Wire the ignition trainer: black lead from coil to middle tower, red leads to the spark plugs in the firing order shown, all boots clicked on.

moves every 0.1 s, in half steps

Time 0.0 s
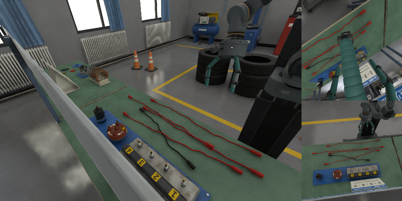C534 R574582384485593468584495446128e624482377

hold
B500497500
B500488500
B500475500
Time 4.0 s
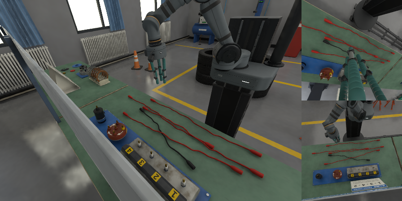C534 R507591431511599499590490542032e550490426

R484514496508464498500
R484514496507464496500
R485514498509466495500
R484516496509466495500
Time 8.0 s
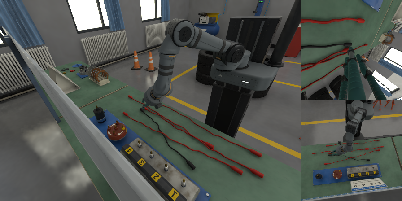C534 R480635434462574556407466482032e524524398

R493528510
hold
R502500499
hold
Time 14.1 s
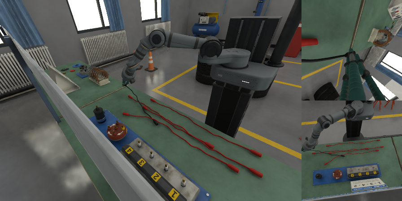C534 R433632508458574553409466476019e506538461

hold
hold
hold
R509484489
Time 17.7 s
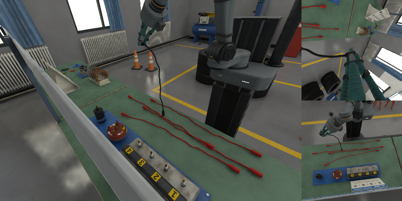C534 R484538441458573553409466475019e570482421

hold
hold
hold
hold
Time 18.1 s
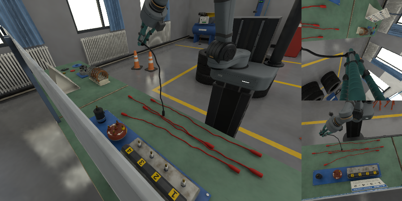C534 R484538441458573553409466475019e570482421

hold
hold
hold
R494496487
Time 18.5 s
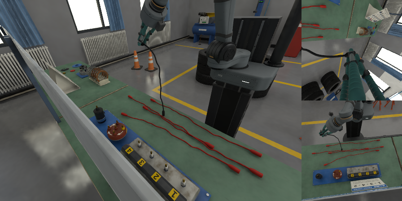C534 R484537441458573553409466476019e570482421

R489494470
R483492455
R480492450
R479492446500500500500
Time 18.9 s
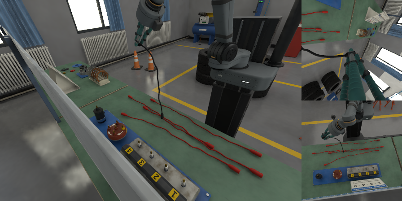C534 R480536431458574553409466476019e565483416

R478492444
R478498442
R478502442
R478506442
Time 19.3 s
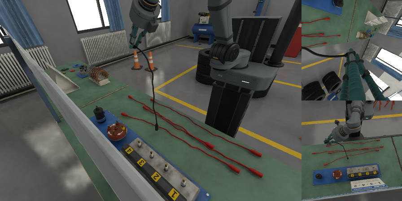C534 R475535418458574553409466476019e557487408

R478510444
R479514448
R483518453
R489522470
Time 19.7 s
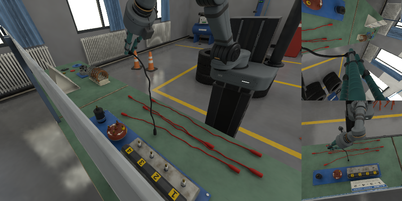C534 R471539407458573554409466476019e551493400

R493528490
R486532510
R476536525496502499500
R469542531485508500500
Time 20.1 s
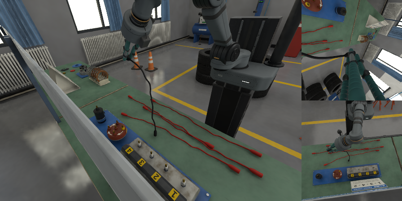C534 R467547409459575553409466478019e548494400

R469544529478514502500
R472540526472516504500
R475536523468516503500
R477534521468516503500
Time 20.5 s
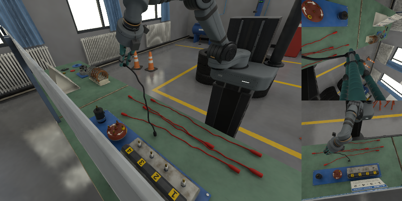C534 R461555415464584540408462498019e542495408

R477534521468518503500
R476534519468518503500
R476532519468518503500
R476532517469518502500
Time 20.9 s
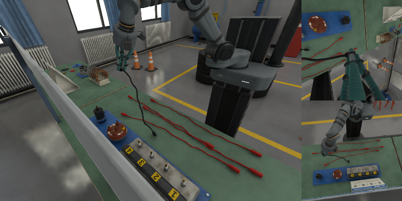C534 R456563419467591524410462520019e537496416

R474534518469518502500
R474534518468518505500
R473532516468518505500
R473532514468516503500
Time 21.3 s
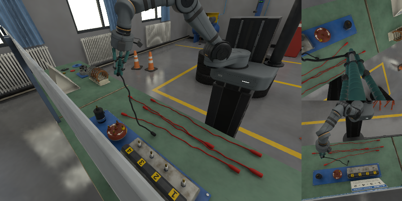C534 R450570423468594507415468541019e532498425

R473534514468518503500
R471534514468518503500
R472532512469518502500
R470530511470518504500
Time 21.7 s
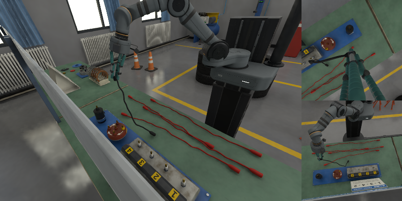C534 R443578426466593489422479559019e527501434

R469532509468518505500
R469532509468518503500
R469532509468518503500
R469532507468518505500
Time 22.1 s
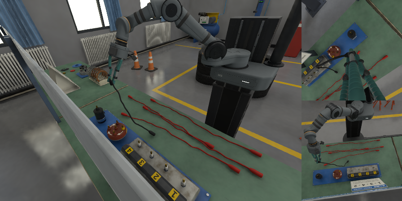C534 R436585428462588472432494573019e522506442

R468532505470518504500
R468532503469518502500
R467532501468518503500
R466532499468518505500
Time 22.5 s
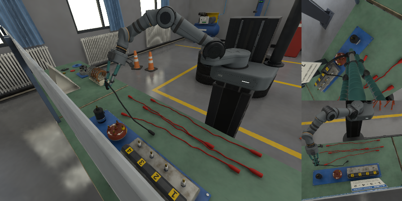C534 R429592429455579458444511582019e517513449

R468530496470518504500
R467530495470518504500
R467532493468518503500
R466532491468518503500
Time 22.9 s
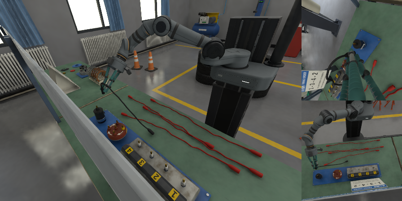C534 R421599428447567448455530584019e512523454

R466532489470518504500
R463538477476514505500
R458546468482510503500
R461542465
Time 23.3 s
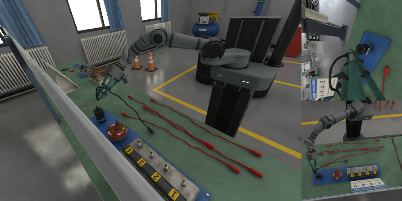C534 R413608423441557443463543582019e508537455

R472532473
R488516480
hold
hold
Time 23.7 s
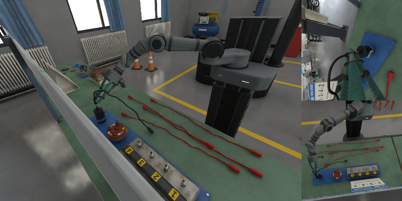C534 R410611420440557443463543582019e506543454

hold
R499500498
hold
hold
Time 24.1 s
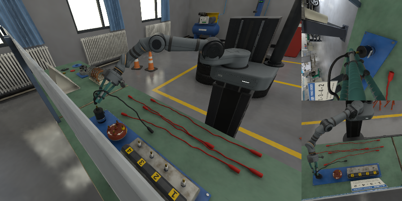C534 R410611420441557443462543582019e506543454

R499502496504506484500
R496506495507510473500
R497506497507506481500
R498510501
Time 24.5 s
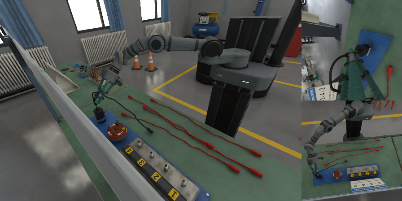C534 R409612419446566448471544585019e504543453

R500512500
R500514500
R500516500
R500520500
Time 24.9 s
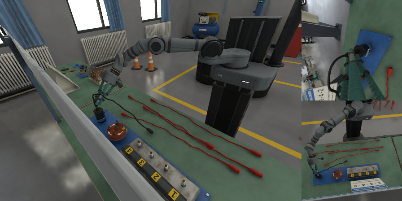C534 R409615419446566448471544585019e504546453

R502524499
R502530499
R502534499
R502540499
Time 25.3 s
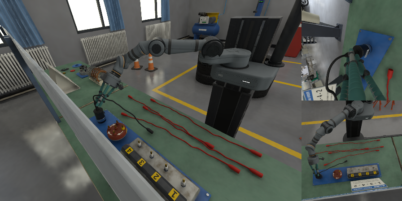C534 R409617419445564447470544585020e504549453

R502538499
R502540499
hold
R502538499
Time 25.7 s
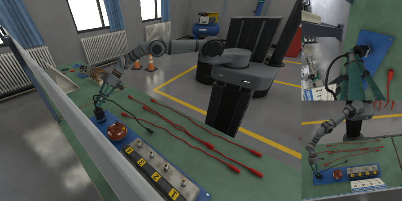C534 R409617419444563446470545584020e504550453

R502526499
R502514499504502493500
R502504499
R502498499
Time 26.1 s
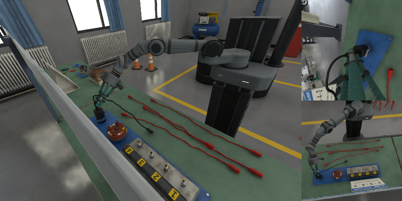C534 R409617419445565448471544585019e504548453

hold
hold
R502498499499500498510
R502498499499500498508
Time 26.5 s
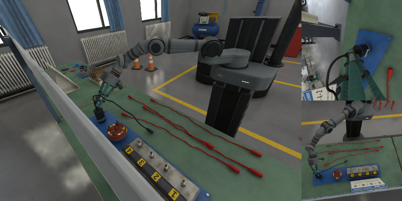C534 R409617419446566448472544585022e504547453

hold
hold
R503498503
R514482515
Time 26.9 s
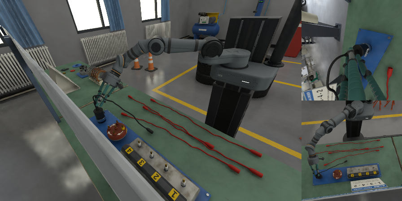C534 R410617419446566448472544585029e504547453

R531462529
R550448538499500498500
R567446539500500492504
R583454531500500484500
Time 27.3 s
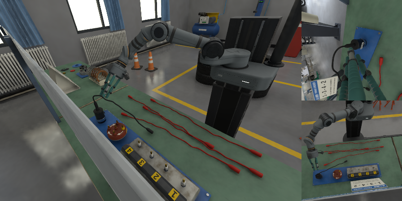C534 R422606428448568448475545585030e509529455

R597466521499500475500
R606480508498502471500
R608490499498502471500
R607500491498500471500
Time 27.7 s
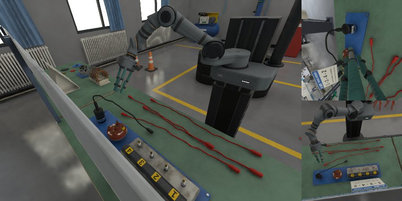C534 R445602430460576449486550585032e519513455

R607506483498500469500
R605512473498502469500
R601520461498502471500
R594528449498500471500
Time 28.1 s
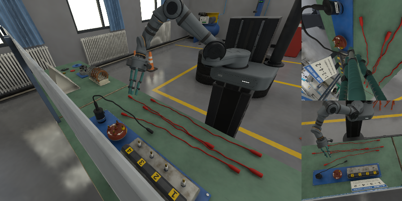C534 R464604425473581448496553585032e526505451

R585534439498500471500
R573542434498502471500
R563550428498502471500
R553562429498502471500
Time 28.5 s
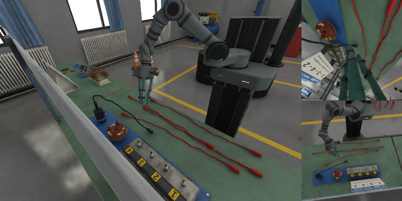C534 R481613411489584447509554584032e525505443

R542572436499502473500
R529580446498502478500
R517582456500502484500
R509570466
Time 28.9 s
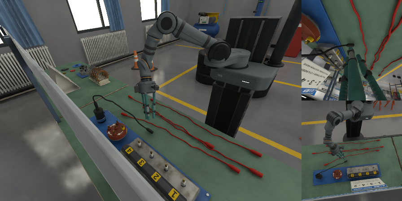C534 R488632397504585447520551583032e516518436

R504554478499500498500
R502528491
R499508498
hold
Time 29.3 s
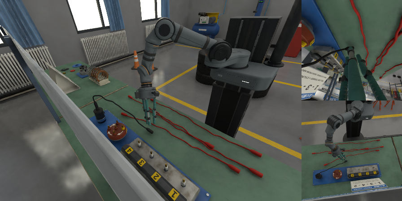C534 R489638395505584446520552583032e513524434

hold
hold
R498514494
R498530486499500498500
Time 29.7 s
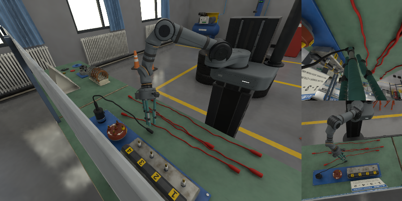C534 R489639395504584447520552583032e513525434

R499534482
R501530483499500498500
R503524487
R502518491
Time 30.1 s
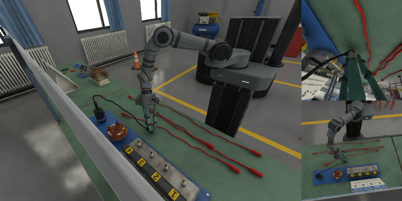C534 R489646391506584446521552583032e511531432

R499510496
hold
hold
R500500500500500500468
hold
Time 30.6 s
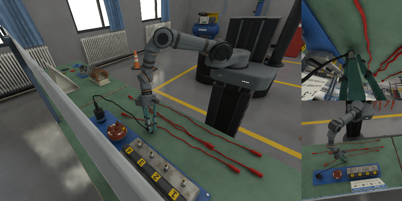C534 R489647391506584446521552583031e510532431

hold
hold
hold
hold
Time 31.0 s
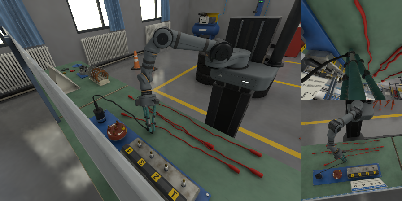C534 R489647391506584446521552583021e510532431

hold
hold
R500498500
R500492500
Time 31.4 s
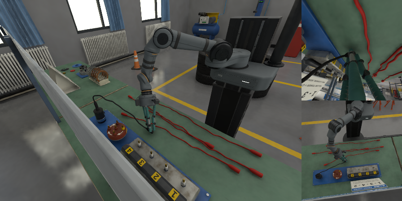C534 R489647391506584446521552583020e510532431

R500484500
R500472500
R500466500
R502478499
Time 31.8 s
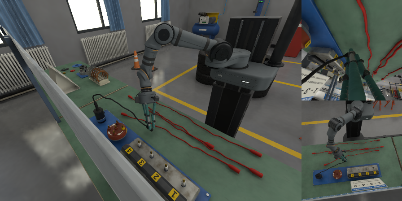C534 R489641391506584446521552583019e512528431

hold
R500500500
hold
R498496501
